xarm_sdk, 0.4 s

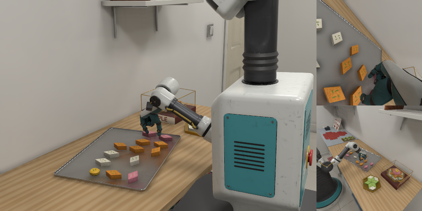R 513 -466 70, -10 -17 -98, 99 -14 -8, 29, tips 15 17 125, 15 77 126, 6 44 74, -10 40 66, -21 39 59. Base. Camera -116 653 610, 45 -84 -32, -88 -47 -2
arm.set_servo_cartesian([513.0, -466.3, 70.0, -175.6, 10.6, 83.0])
arm.set_gripper_position(254)
arm.move_thumb(14.8, 16.6, 124.9)
arm.move_index(15.0, 77.0, 125.7)
arm.move_middle(6.4, 43.7, 74.4)
arm.move_ring(-9.7, 40.2, 65.8)
arm.move_little(-21.1, 39.1, 59.2)
base.move(0.0, 0.0, 0.0)

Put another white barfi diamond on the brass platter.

arm.set_servo_cartesian([511.6, -366.4, 66.0, -178.5, 4.3, 69.6])
arm.move_thumb(14.6, 17.2, 124.8)
arm.move_index(15.0, 77.4, 125.7)
arm.move_middle(6.4, 43.7, 74.5)
arm.move_ring(-9.7, 39.5, 65.7)
arm.move_little(-20.8, 39.0, 59.3)
base.move(0.0, 0.1, 0.0)
